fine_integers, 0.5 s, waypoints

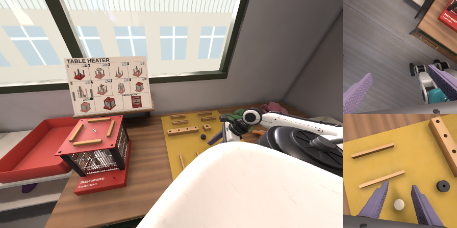R 201 -483 91, 40 16 -90, 38 -93 0, 53. L 379 330 474, 0 0 -100, 0 -100 0, 128. Base. Head -51 37. Camera 125 -67 590, 50 -62 -60, -78 -63 0
20058,-48285,9114,-29265,-5695,-6624,5255,37917,32998,47390,31412,-6,-3,12800,0,0,0,-8898,6442

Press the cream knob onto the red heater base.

16626,-50252,7590,-29531,-5182,-6514,5255,37931,32991,47375,31415,-3,-2,12800,-1,-2,-1,-8881,6443
